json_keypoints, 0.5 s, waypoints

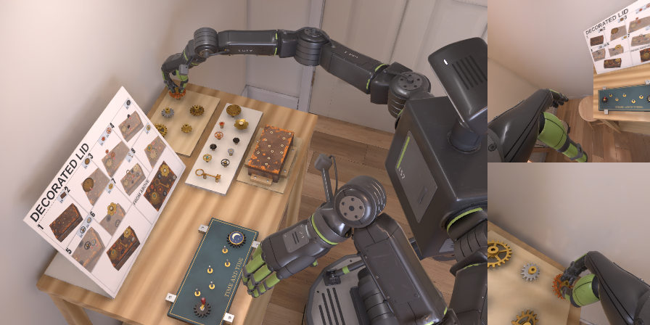R 611 -553 58, -1 0 -100, 84 -54 -1, 6, tips 15 35 124, 25 55 126, 7 56 125, -10 40 59, -21 40 53. L 459 226 326, 0 0 -100, -100 -8 0, 96, tips 15 12 123, 21 -106 124, 4 -106 125, -13 -107 122, -28 -104 102. Base. Camera 594 633 1148, -10 -62 -78, -99 15 1
{"right": {"points": [611.7, -553.7, 178.5, 600.1, -546.4, 58.6, 621.9, -560.3, 58.4], "thumb": [14.9, 34.6, 124.0], "index": [24.6, 55.2, 125.7], "middle": [6.6, 55.7, 125.3], "ring": [-9.5, 39.7, 58.9], "little": [-21.1, 39.5, 53.3]}, "left": {"points": [459.6, 226.2, 446.0, 401.5, 221.9, 326.1, 517.1, 231.1, 325.9], "thumb": [15.1, 12.0, 123.1], "index": [21.1, -105.7, 124.2], "middle": [4.0, -106.2, 125.3], "ring": [-12.6, -106.9, 121.5], "little": [-28.2, -104.4, 102.2]}, "base": [0.0, 0.0, 0.000]}

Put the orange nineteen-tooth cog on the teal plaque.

{"right": {"points": [599.1, -486.9, 221.2, 588.8, -481.8, 101.4, 606.4, -491.2, 101.1], "thumb": [15.9, 46.6, 120.6], "index": [22.1, 47.9, 123.3], "middle": [6.1, 49.8, 122.5], "ring": [-10.0, 41.1, 56.4], "little": [-21.4, 41.3, 51.5]}, "left": {"points": [459.6, 226.3, 446.0, 401.5, 222.0, 326.1, 517.1, 231.2, 325.8]}}
